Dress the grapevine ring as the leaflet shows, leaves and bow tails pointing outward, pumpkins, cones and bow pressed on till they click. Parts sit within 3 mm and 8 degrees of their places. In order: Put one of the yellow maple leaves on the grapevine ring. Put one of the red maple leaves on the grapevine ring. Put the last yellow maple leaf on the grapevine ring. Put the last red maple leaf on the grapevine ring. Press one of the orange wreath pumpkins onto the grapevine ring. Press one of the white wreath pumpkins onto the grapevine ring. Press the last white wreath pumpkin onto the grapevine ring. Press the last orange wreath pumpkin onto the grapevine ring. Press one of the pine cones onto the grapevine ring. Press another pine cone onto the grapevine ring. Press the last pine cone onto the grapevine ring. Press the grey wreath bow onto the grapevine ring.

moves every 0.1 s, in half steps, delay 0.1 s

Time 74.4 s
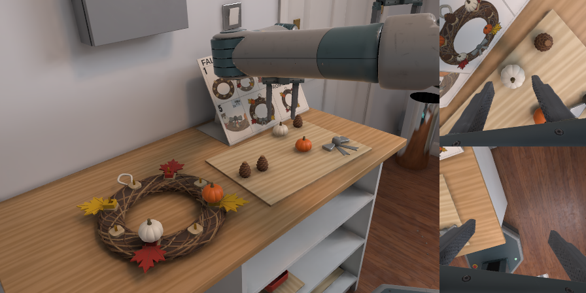C529 R639576554500600500596500527128e722526559 L547626525500600500600500499066e509550449

L501542498e507520505
L501562498e507528503
L501568498
L499558497
L499544497
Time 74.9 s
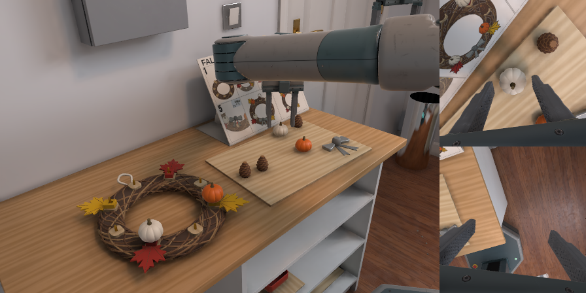C529 R639576554500600500596500527128e722526559 L547634525500600500600500499066e510554449

L499524497
hold
hold
hold
hold
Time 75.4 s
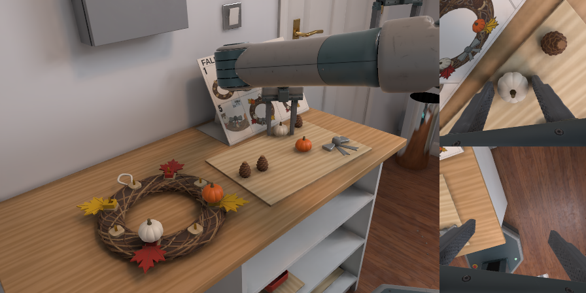C529 R639576554500600500596500527128e722526559 L547640525500600500600500499066e510557449

L501498498500500500468
hold
hold
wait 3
L499482497
L498464495
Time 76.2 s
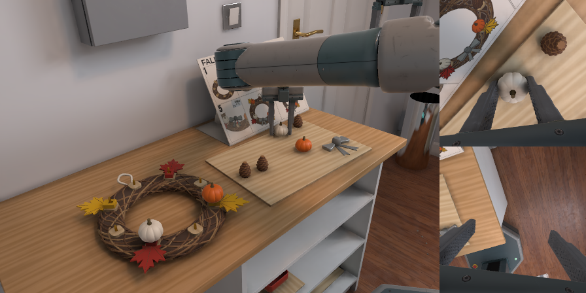C529 R639576554500600500596500527128e722526559 L547640525500600500600500499049e511557449

L486436486
L471420474
L447416454
L426422435
L407438419e445462408
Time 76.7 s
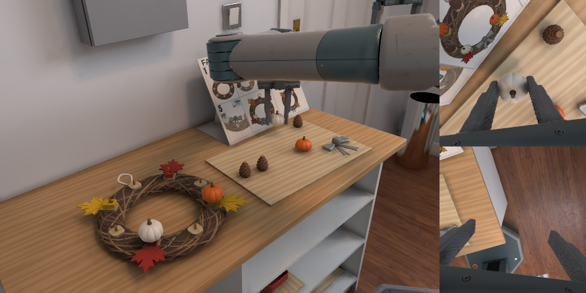C529 R640576554500600499596500527128e722526559 L541627521500600500600500499049e507551445

L397452411e447466403
L394466408e451476393
L392476407e457482394
L392484407e463488394
L390488407e469488396
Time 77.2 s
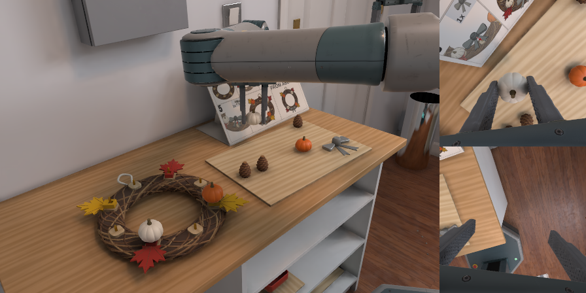C529 R639576554500600500596500527128e722526559 L520618503500600500600500499049e495545424

L390492407
L390496407
L390498407
L390500407
L390500407
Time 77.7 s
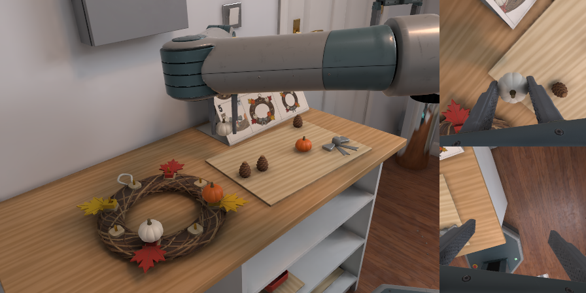C529 R639576554500600500596500527128e722526559 L497618485500600500600500499049e490543402

L393502406e496492415
L393504406
L392506407
L396508413
L405512419
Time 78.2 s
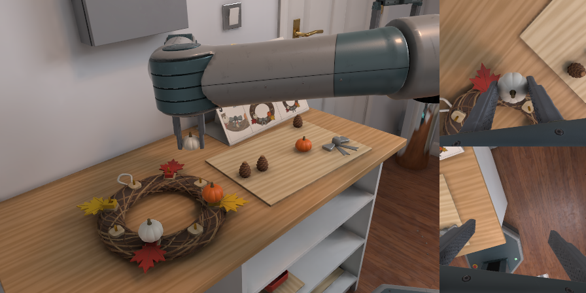C529 R639576554500600500596500527128e722526559 L472619464501600500600499499049e489542381

L424518435
L446520451
L470514472
hold
hold
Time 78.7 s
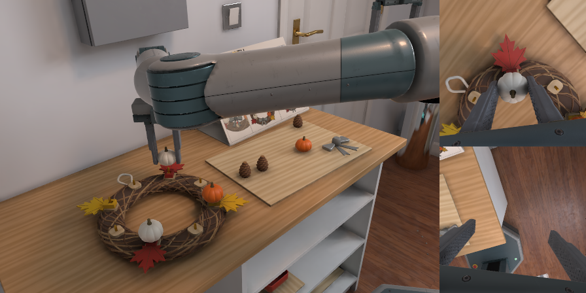C529 R639576554501600500596500527128e722526559 L461622455500600500600500499049e489544375

hold
L502498501
hold
L502502501
L503508499
L503516499
L503520499
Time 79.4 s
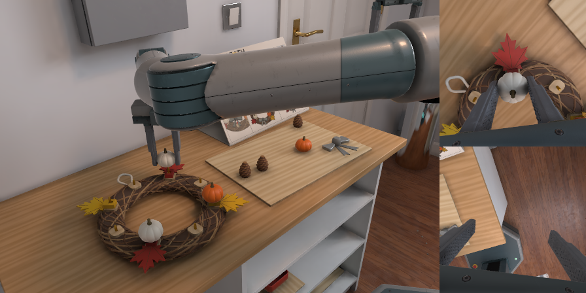C529 R639576554501600500596500527128e722526559 L461623455500600500600500499049e489544375

L503524499
L503524499
L503526499
L501526498
L501524498e500502506
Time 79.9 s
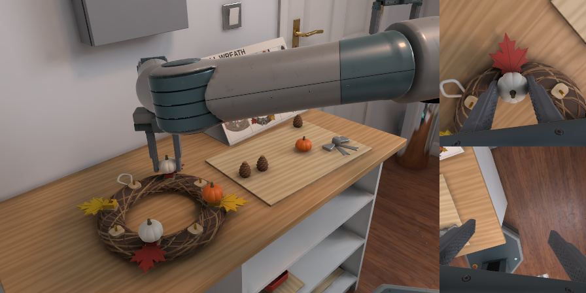C529 R639576554501600500596500527128e722526559 L461629455500600500600500499049e489546376

L501520498
L501522498
hold
L501514498
L501500498
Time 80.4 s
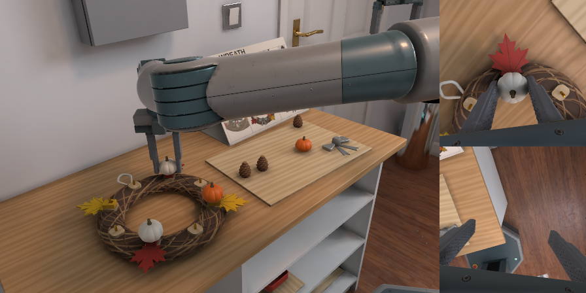C529 R640576554500600500596500527128e722526560 L461629455500600500600500499049e489546377

L501494498
L501492498
hold
hold
hold
hold
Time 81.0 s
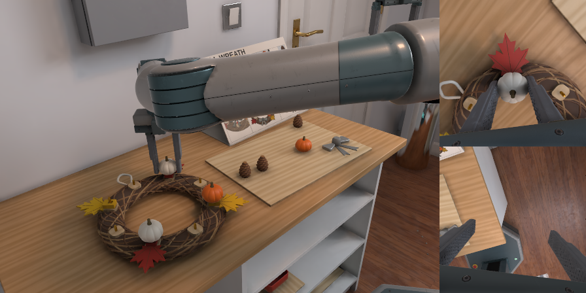C529 R639576554501600500596499527128e722526559 L461629455500600500600500499049e489545376

L503496499
hold
hold
hold
L503496499
L503496499500500500517
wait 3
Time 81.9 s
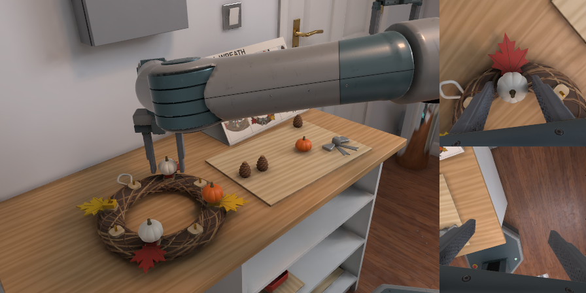C529 R639576554501600500596500527128e722526559 L461629455500600500600500499066e489545376

L503494499
L503474499
L506448500
L522420509
L547406518
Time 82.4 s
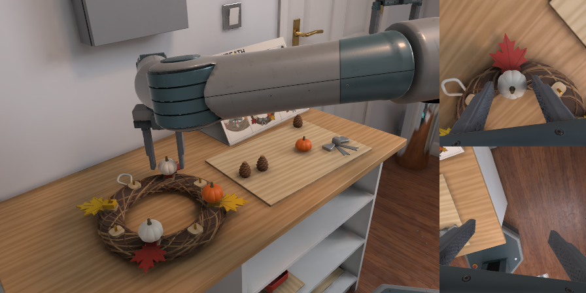C529 R639576554501600500596500527128e722526559 L461625455500600500600500499066e489544376

L580414532500502500500
L606434542
L624462551e495484535
L633482555
L637494556
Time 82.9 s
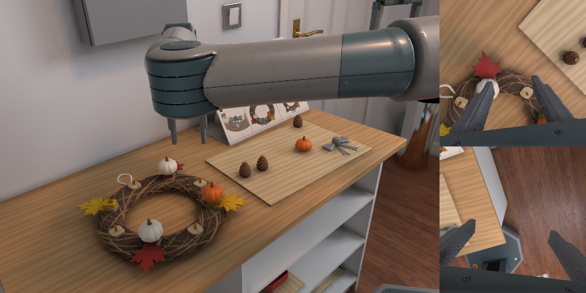C529 R639576554501600500596500527128e722526559 L479611463500600500600500499066e489540377

L639496557
L639498555
L639498555
L639498557e504502591
L637498556e508500602
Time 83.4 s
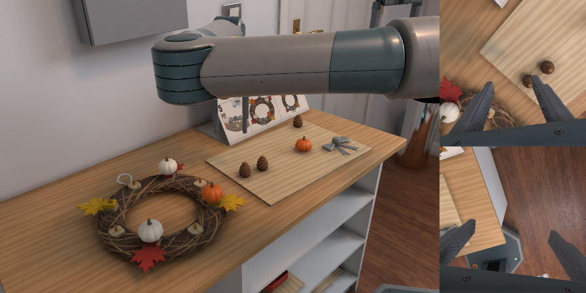C529 R639576554501600500596500527128e722526559 L507610475499600500600501499066e489540390

L637500556e511498605
L637500556
L637498556
L637500556
L636508554
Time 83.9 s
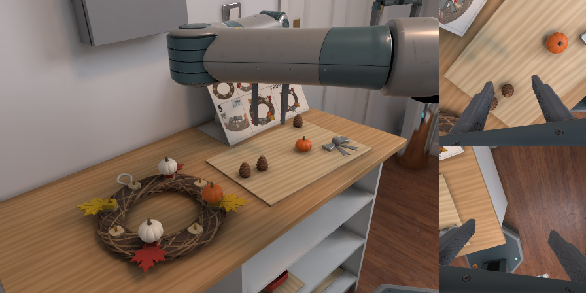C529 R639576554501600500596500527128e722527559 L535611487500600500600500499066e491540411

L630524552
L611548545
L589568536
L556572521
L531562510
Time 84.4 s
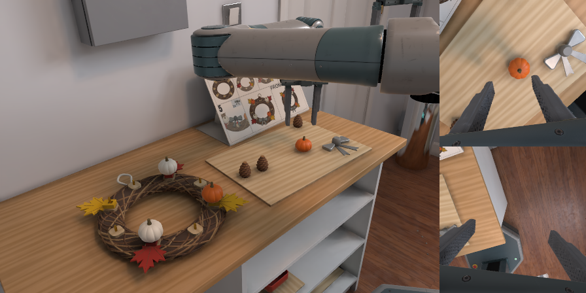C529 R639576554500600500596500527128e722527559 L559620497500600499600500499066e501547436

L512540502
hold
hold
hold
hold
Re499496502 L501518498
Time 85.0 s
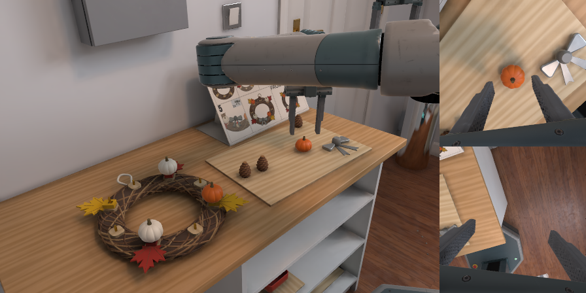C529 R639576554500600500596500527128e722527559 L561626497500600500600500499066e501551437

L501540498
L501562496
L501570498
L501560498
L499544497
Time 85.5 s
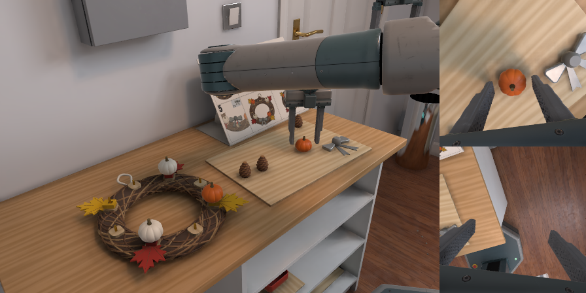C529 R639576554501600499596500527128e722526559 L561635497500600500600500499066e502555437

L499524497
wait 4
L501498498500500500468
hold
hold
hold
